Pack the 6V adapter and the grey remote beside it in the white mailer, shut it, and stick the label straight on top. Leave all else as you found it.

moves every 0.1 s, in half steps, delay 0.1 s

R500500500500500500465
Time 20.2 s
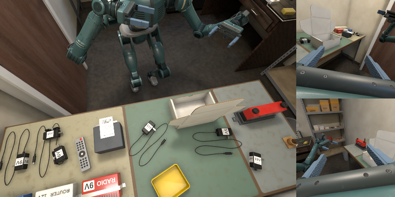C563 R507590389597507478479485403110e406643387 L598627400429508430430504572110e603675481

R484492499500502502500 L500500500505498497500
R460478499501504506500 L498498498512498490500
R435470502500508510500 L497494495517496483500
R415466507500510512500 L497494493522496480500
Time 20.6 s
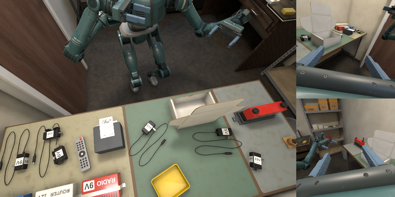C563 R501587389596510476477485404082e403640388 L598627400430516430430503571110e605673482

R406466513499510514500 L497494495524496478500
R405468517499510514500 L499494496524494478500
R406470515501512514500e469474523 L501494496524494478500
R403468509501512514500 L501492496524494478500
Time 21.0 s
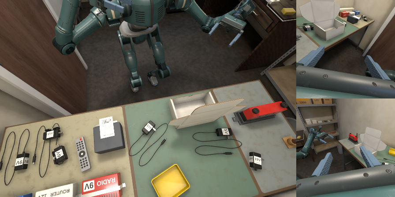C563 R480579392593520468471482406075e392632395 L598625399438540433427502568110e614663481

R401474494503516515500 L501492496524494478500
R400486478508522514500 L498492498524494478500
R408504459510526512500 L498492498524494478500
R423520443512530510500 L501492496524494478500e524436482
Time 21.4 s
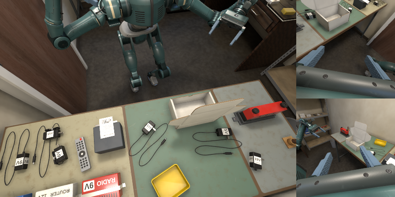C563 R458575390585530456460482410075e386628400 L598623398450562440424502565110e621651478

R440534430515534509500 L502492498524494480500e522434490
R453546422515534505500e503532505 L502494500520496481500e516442491
R462552418514534503500e499536514 L502496500512498488500
R464554416514534503500e489532526 L500498500505498495500
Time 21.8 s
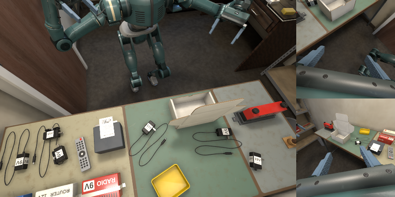C563 R446583374571539441441488420075e386632401 L598622398462578450422503563110e626637475

R466554421515534505500
R466556421515534505500
R466556419514534503500
R466554421514534503500
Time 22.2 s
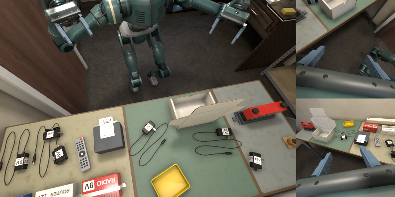C563 R438595357553548431423494437075e385638405 L598622398464579450422503562110e626636474

R465554423516534503500
R467554423516534503500
R467554423514534503500
R465554423514534503500
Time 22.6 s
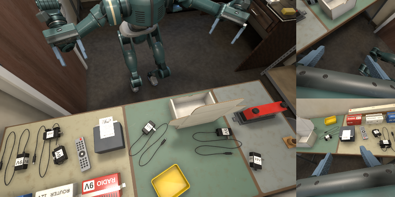C563 R430607339534558426409499458075e384640407 L598622398463579450422503562110e626636474

R467554423514534503500
R467554423514534503500
R470550429512530502500e495462493
R472542440510526502500e508478481
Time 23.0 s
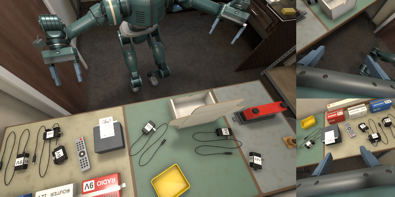C563 R423619323514566426402500482075e382634408 L598622398463579450422503562110e626636474

R483526460508518501500e512490478
R495510483
hold
hold
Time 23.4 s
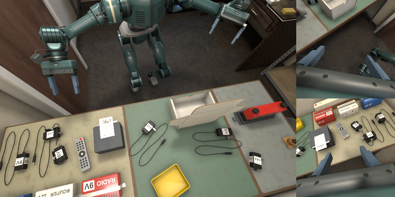C563 R419623316505570429400500493075e383631404 L598622398463579450422503562110e626636474

hold
B504501498
B515502494
B529503489
B542504483
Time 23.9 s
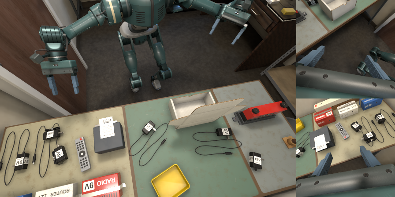C563 R419623315505569428400500493075e384631403 L599621396463579450422503563110e627636471

B551506479
B556506477
B559506476
L500500498 B557506477
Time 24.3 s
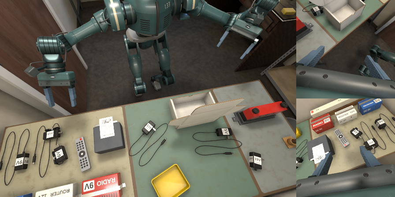C563 R420623302501570428400500499075e389631391 L603622374461579452425503567110e636636444

B550506480
B540505483
B529503488
B515501494
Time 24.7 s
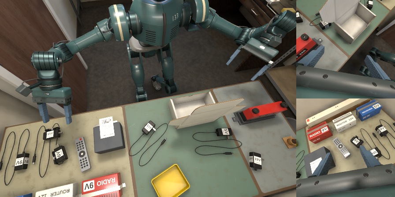C563 R419624285496570428400500506075e394631378 L607622342457579456431503572110e644636414

hold
hold
hold
hold
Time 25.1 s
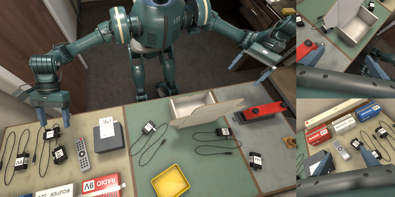C563 R418623282495570428400500507075e395631375 L607622338457579456431503573110e645636409

hold
hold
R488514490502490500508
R473532479504478501500
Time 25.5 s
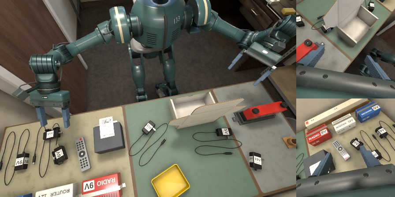C563 R418624282496570428400500506075e395631376 L607622338457579456431503573110e645636410

R464542473506470501500
R462546473508466501500
R461548470508464501500
R459548468508464503500
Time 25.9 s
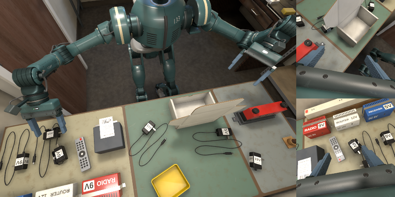C563 R410633276512574433402500482083e395632377 L607622338457579456431503573110e645636410

R461548468508464503500
R461546470508464503500
R464540475506468503500
R471534480504474503500
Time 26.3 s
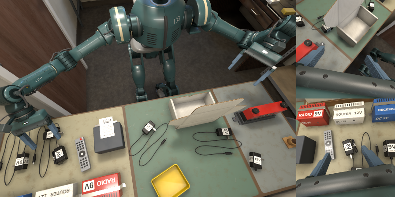C563 R401644270528577443410500456083e400634368 L607622338457579456431503573110e645636410

R484520489504486503500
hold
hold
hold
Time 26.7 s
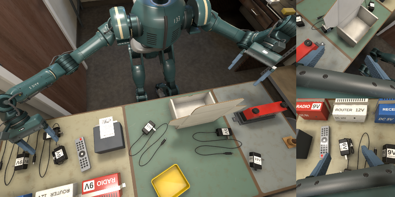C563 R398647268532579448415500448083e404633362 L607622338457579456431503573110e645636410

hold
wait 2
R498498500
hold
R500500500
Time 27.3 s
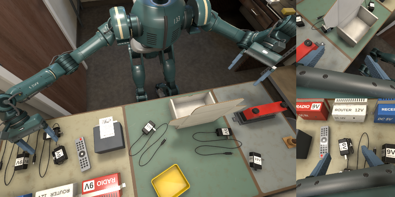C563 R398647268532579447414500449083e404632362 L607622338457579456431503573110e645636409

hold
hold
R505522493
R511542486
R513552482
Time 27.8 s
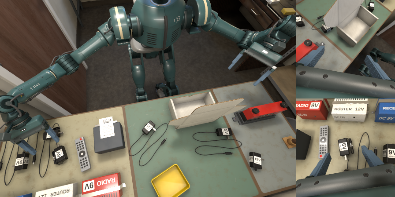C563 R398650267532579447414500449083e404633362 L607622338457579456431503573110e645636409

R513550482
R513544484
R511538484
R509536483
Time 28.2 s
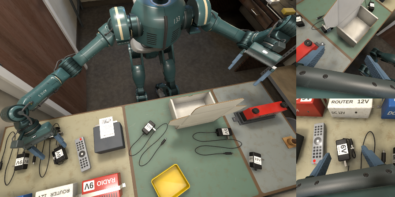C563 R401661263532579448414500449083e406637361 L607622338457579456431503573110e645636409

R508532487
R505520493
hold
hold
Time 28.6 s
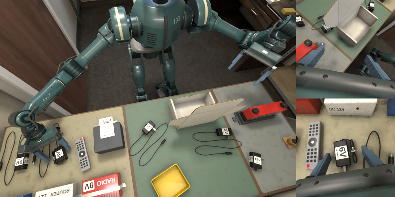C563 R403666261532579448414500449083e409639359 L607622338457579456431503573110e645636409

R500498500500502500461
hold
hold
hold
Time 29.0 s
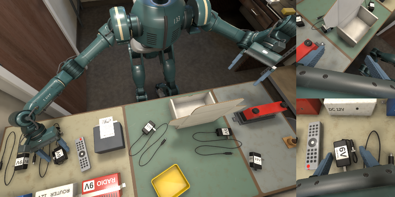C563 R403666261531579447414500449067e408639359 L607622338457579456431503573110e645636409

hold
hold
hold
hold
R500474500
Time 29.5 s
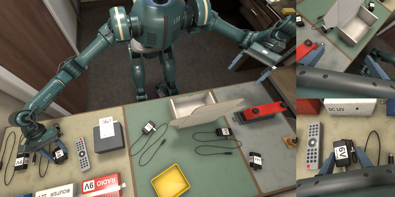C563 R403666261531579447414500449055e408639359 L607622338457579456431503573110e645636409

R502448500498498500500
R517434507498494500500
R538436515498488502500e496492501
R562446526496482501500e494510511
